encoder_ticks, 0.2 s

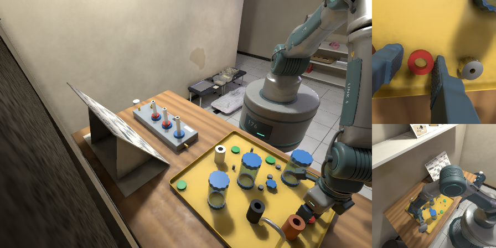R joints -40 42 102 6 39 -40, 435 360 16, -9 2 -100, -96 26 9, 44. Torso joints 142. Base. Camera 857 328 569, -47 -61 -64, -77 63 -4
1595,2522,3211,2119,2494,1591,44,142,0,0,2048

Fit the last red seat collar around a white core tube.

1595,2522,3214,2122,2490,1588,6,142,0,0,2048
